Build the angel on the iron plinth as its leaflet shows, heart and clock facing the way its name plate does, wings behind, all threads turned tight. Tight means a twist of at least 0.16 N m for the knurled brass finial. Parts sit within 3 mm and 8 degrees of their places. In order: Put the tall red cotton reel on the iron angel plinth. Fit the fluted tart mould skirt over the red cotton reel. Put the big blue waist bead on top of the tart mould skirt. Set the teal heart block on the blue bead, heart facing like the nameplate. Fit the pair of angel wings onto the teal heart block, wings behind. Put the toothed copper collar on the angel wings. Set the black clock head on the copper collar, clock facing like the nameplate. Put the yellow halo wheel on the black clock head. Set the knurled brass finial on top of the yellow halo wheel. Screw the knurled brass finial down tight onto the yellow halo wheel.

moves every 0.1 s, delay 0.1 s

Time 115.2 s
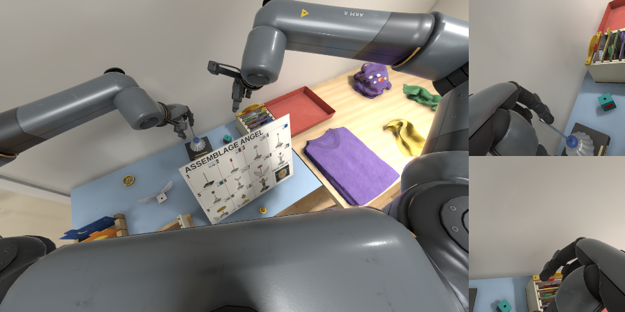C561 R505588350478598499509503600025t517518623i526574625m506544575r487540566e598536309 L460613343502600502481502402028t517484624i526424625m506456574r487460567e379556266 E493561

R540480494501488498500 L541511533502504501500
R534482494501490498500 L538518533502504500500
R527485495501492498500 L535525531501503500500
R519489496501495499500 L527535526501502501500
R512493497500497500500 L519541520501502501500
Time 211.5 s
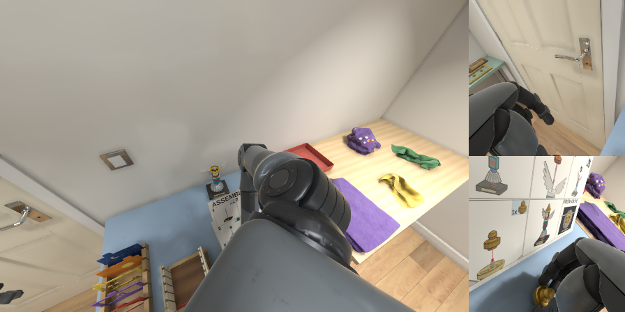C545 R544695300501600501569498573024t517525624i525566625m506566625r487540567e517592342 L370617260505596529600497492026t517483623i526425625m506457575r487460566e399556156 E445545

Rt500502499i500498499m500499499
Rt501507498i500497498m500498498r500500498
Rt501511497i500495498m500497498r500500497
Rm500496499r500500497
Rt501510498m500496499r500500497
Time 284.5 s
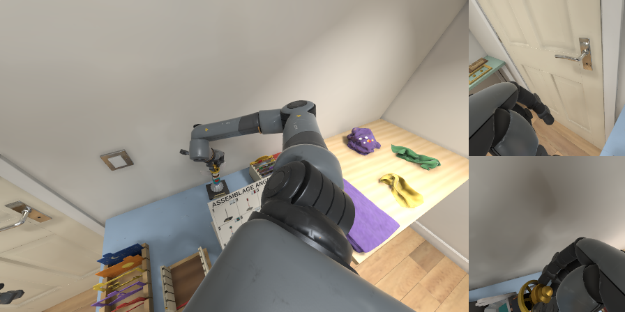C545 R476645381499600499549501587019t516529623i525566625m506562624r487540561e546562351 L371617260505596529600497492026t517483623i526425625m506457575r487460566e399557156 E445545

R499499500500513500500
R499499500500513500500r500501498
R499499500500513500500
R499499500500510500500t503510498i500494499m500496499r500501498
Rt503511497m500496498r500501499
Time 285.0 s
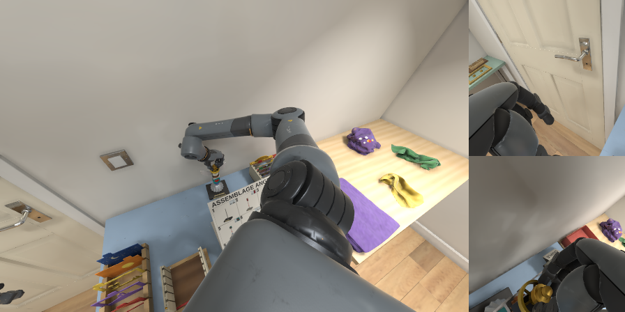C545 R476645381499600500571501571019t516529623i525566625m506562624r487541558e541566351 L370617260505596529600497492026t517483623i526425625m506457575r487460566e398557156 E445545

Rt503513497i499493498m500495498r500501499
Rt503514496i499492497m500494497
Rt502512497i499493498m500495498
Rt501506498i500496499m500497499
R499499500500499499500t501500500i500500501m500500501
R499499500501496499500t500499500i500501500m500501500
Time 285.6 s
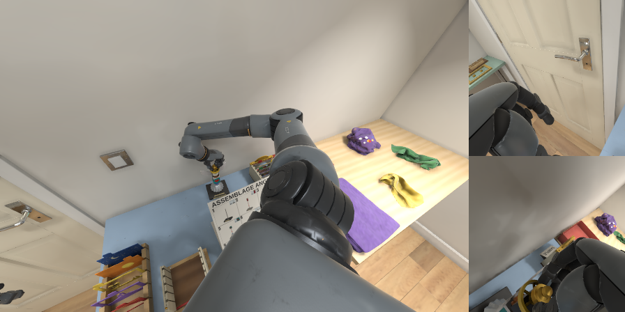C545 R476645381499600500573501568020t516528623i525567625m506562625r486542556e540567351 L370617260505596529600497492026t517483623i526425625m506457575r487460566e398557156 E445545

R500500500501492499500t500499500i500502500m500502500
R500500501500480500500t500498500i500502500m500502499
R500499502499464500500t500497500i500503500m500503500
R501499501499454500500t500492500i501506500m500510499r500499504
R502499500500451500500m500511499r500498506
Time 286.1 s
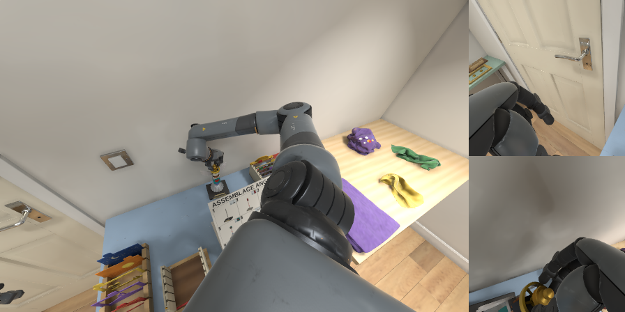C545 R476645381500600500541500591027t516525623i526570625m506566625r486542557e545562351 L371617260506596528600497492026t517483623i526425625m506457575r487460566e399557156 E445545

R501499500500450501500t501496500i500503500m500507500r500498507
R500500501499450501500m500501500r500499505
R500501501499453500500r500500504
R500502500499458500500m500499500
R501502500499462501500
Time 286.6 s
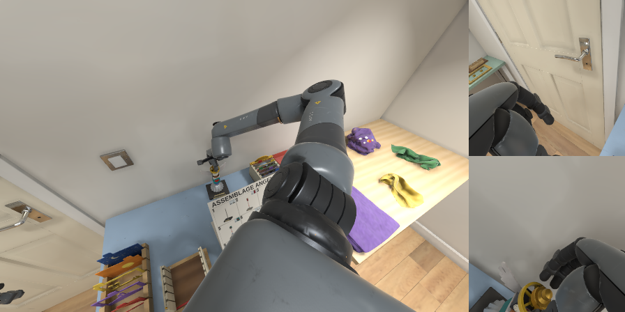C545 R476645381501600500454501589039t517519623i526575625m506574624r487540565e558546346 L370617260506596529600497492026t517483623i526425625m506457575r487460566e398557156 E445545

R501500502500475501500r500500501
R500499502500491501500
R500500500
hold
R500500500500500500500t500501500i500497499m500499500
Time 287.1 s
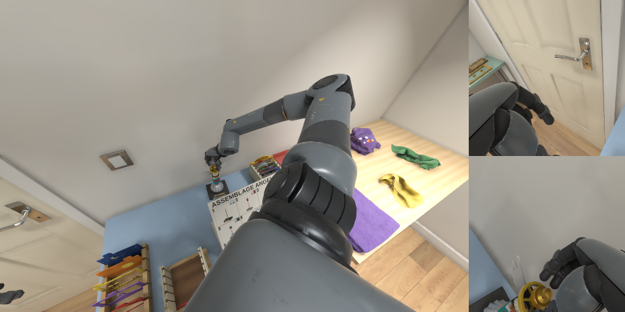C545 R476645381500600500430500571038t517519623i526575625m506574624r487540567e560543345 L370617260505596528600497492026t517483623i526425625m506457575r487460566e398557156 E445545

R501500499t500504500i499493499m500496500
R502500498t500504500i499494500m500496500
R501500498500501500500t500504500m500496500
R500500499500502500500t500504500i500496500m500496500
R500500499500503500500i499495500m500496500
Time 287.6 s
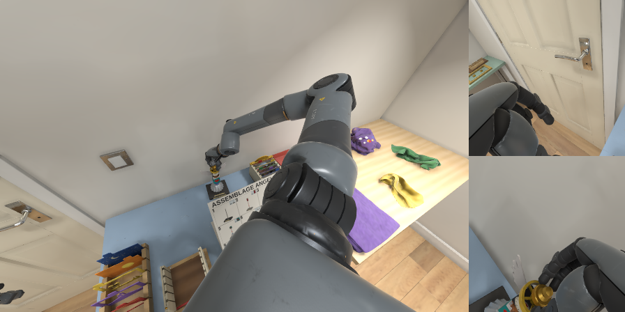C545 R476645380500600500430500572029t517524623i525568625m506569624r487540567e560542345 L370617260505596528600497492026t517483623i526425625m506457575r487460566e398557156 E445545

R500500500500504500500t500504500i500499500m500496500
R500500500500508500500t500504500m500496500
R501500500500513500500t500499500m500496500
R500500500500516500500m500498500
R500500499500516500500t500505499i500495499r500500499
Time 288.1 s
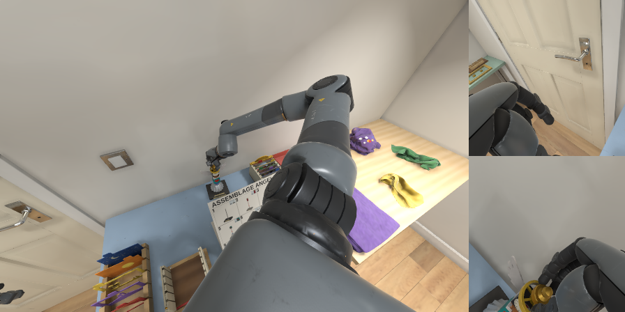C545 R476645381500600500442500582023t517526624i525567625m506564625r487540567e560543345 L370617260505596529600497492026t517483623i526425625m506457575r487460566e398557156 E445545

R500500500500516500500t501512497i499493498m500496498r500500497
R500500500500516500500t501514497i499492498m500495498
R500499499501516500500t501510498i500494499r500500497
R500499500501516500500m500496499r500500497
R500500500500515500500m500496498r500500497
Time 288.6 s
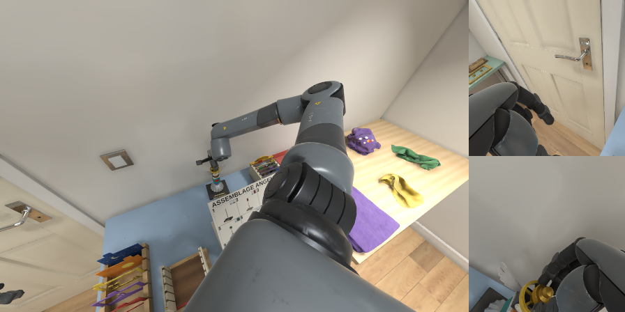C545 R476645381499600500470500595020t516528623i525566625m506564624r487540563e558547346 L371617260506596529600497492026t517483623i526425625m506457575r487460566e399557156 E445545

R501500500500515500500t502509498r500500497
R500500500500516500500
R500500500500516499500r500501497
R500500500500516499500
R500500499500516500500
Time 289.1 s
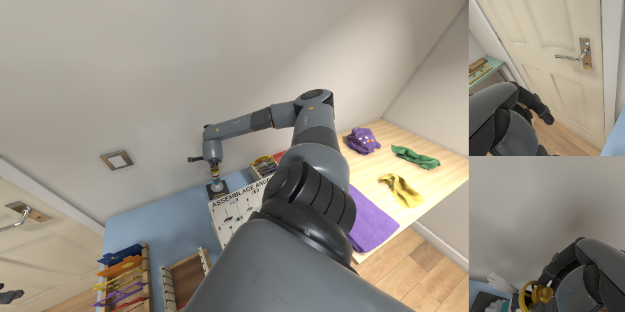C545 R476645381500600500499500600020t517528623i525566625m506563624r487541559e555552348 L371617260505596529600497492026t517483623i526425625m506457575r487460566e399557156 E445545

R501499499500515500500m500497499r500501499
R501500499500516500500
R500500499500516500500
R500500499500516500500
R500500499500515500500
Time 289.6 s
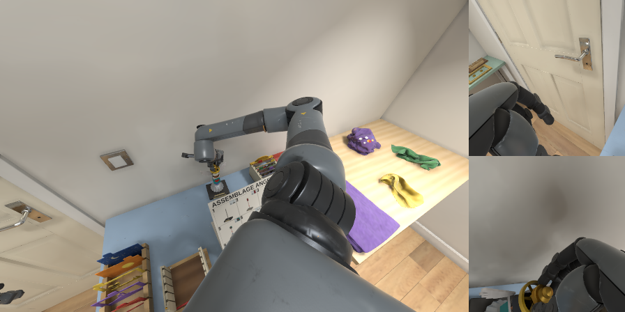C545 R476645381499600500528500596020t517528623i525566625m506564624r487542557e551558350 L371617260505596528600497492026t517483623i526425625m506457575r487460566e399557156 E445545

R500500499500515499500
R500500500500516499500t501510498i499493498r500501499
R500500500500516500500t501509498
R500500499500516500500
R500500499500516500500i500494498
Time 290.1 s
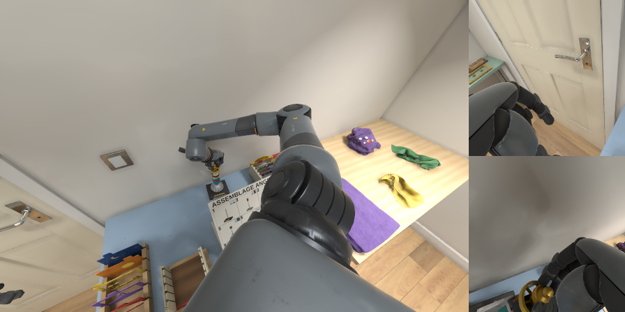C545 R476645381499600500555500583020t516528623i525566625m506564624r486543556e545563351 L371617260505596528600497492026t517483623i526425625m506457575r487460566e399557156 E445545

R500500499500515500500t502510497
R500499499500515500500
R500499500500510500500t502509498
R500500500501504500500
hold
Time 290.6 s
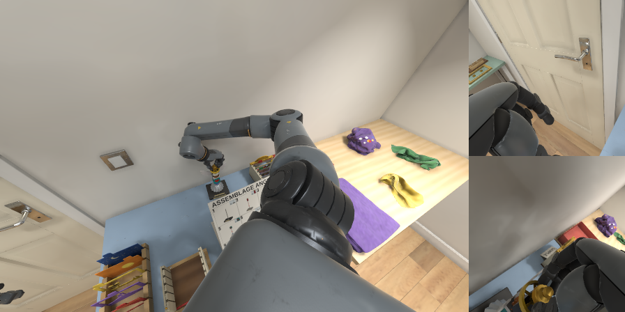C545 R476645381499600500573501568020t517528623i525566625m506564624r486543556e541568351 L371617260506596528600497492026t517483623i526425625m506457575r487460566e399557156 E445545

R500499500500500500500
Rt501508498i500494499m500497499
R500500500499500499500t500503499i500498499m500499499
R500499500499499499500t500499500i500501500m500501500
R500499500500495499500t500499500
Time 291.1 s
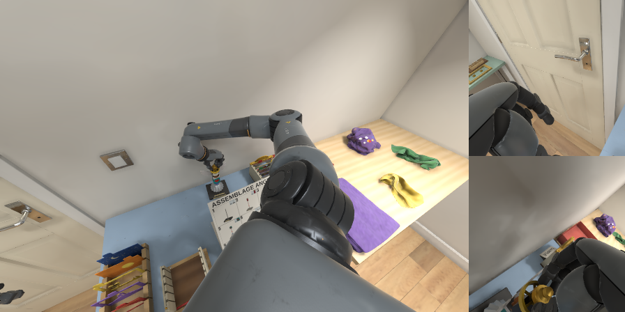C545 R476645381500600500573500568021t517527623i525566625m506564624r486543556e540568351 L370617260505596528600497492026t517483623i526425625m506457575r487460566e399557156 E445545

R500499500500489499500t500498500i500502500m500502500
R501499500500475500500t500498500i500502500m500502500
R501499501500460501500t500496500i500504500m500505500
R501499501500452501500t500494500i501506500m500508500r500499504
R501499501499451500500r500499505
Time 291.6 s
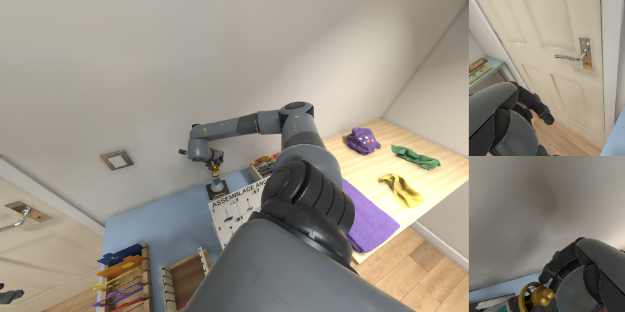C545 R476645381500600500536500593029t517524623i526570625m506569624r486543556e546562351 L371617260506596529600497492026t517483623i526425625m506457575r487460566e399557156 E445545

R500500501499450500500r500499505
R499500501500450501500r500499505
R500500500500454501500r500499505
R500501500499458500500r500499504
R500501501499466501500
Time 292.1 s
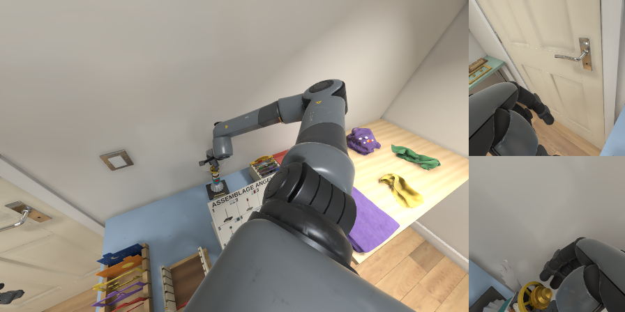C545 R476645381501600501449500586038t517520623i526574625m506574624r487541565e558546346 L370617260506596529600497492026t517483623i526425625m506457575r487460566e399557156 E445545

R500500502500480501500
R500499502500494501500
hold
hold
R500500499t500503500i500496500m500497500
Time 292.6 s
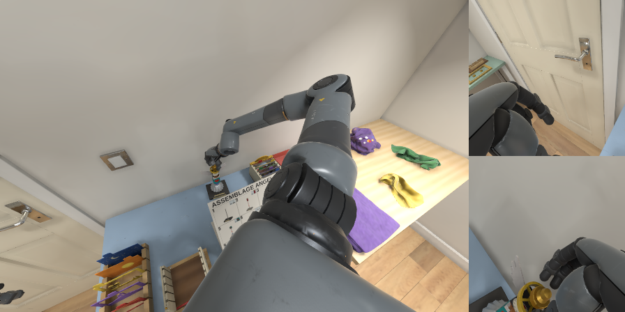C545 R476645381501600501430500571038t517520623i526574625m506574624r487541566e560543345 L370617260505596528600497492026t517483623i526425625m506457575r487460566e399557156 E445545

R501500498t500505500i500495500m500496500
R501500497i500495500m500496500
R501500498500501500500t500504500i500495500m500496500
R500500499500502500500t500503500i500495500m500496500
R500500500500503500500t500503500i500495500m500496500
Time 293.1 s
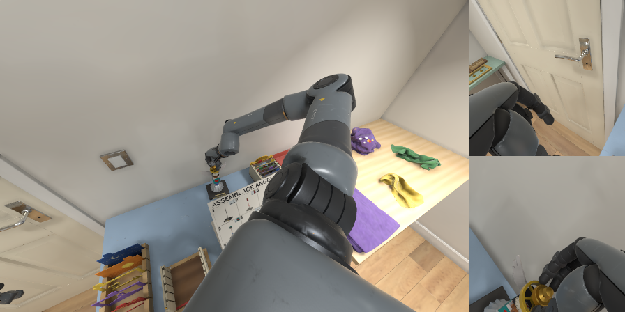C545 R476645380500600500431500572027t517525623i525568625m506569624r487541566e560543345 L370617260505596528600497492026t517483623i526425625m506457575r487460566e399557156 E445545

R500500500500506500500t500503500i500499500m500496500
R501500500500511500500t500504500m500496500
R501500500500514500500t500499500m500496500
R500500500500515500500t500501500i500497500m500501500
R500500500500516500500t501507499i499494499m500498499r500500499
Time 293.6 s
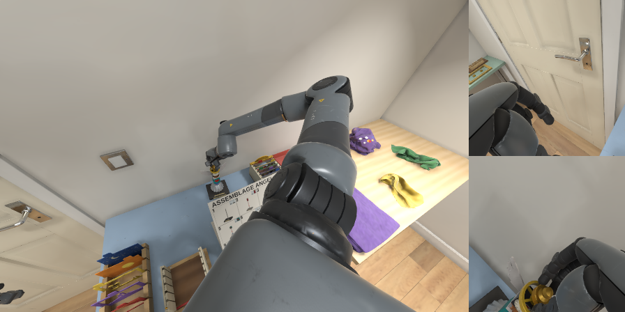C545 R476645381500600500444500583023t516526624i525567625m506564625r487541566e560544345 L371617260505596529600497492026t517483623i526425625m506457575r487460566e399557156 E445545

R500500499500516500500t502513497i499492498m500495498r500500497
R500500499500516500500t502511497i499493498m500495498
R500500500500516500500m500496499r500500497
R500500500501516499500r500500497
R500499500501516499500
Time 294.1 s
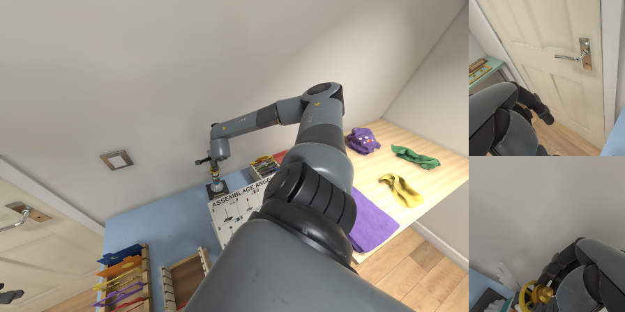C545 R476645381500600500472500596020t516528623i525566625m506563624r487541563e558548346 L370617260505596528600497492026t517483623i526425625m506457575r487460566e399557156 E445545

R500499500500516500500r500500497
R500500500500515500500
R500500500500515500500r500501497
R500500500500516500500t503511497m500497498
R500500500500498500500t504512497i499492498m500496498r500501498
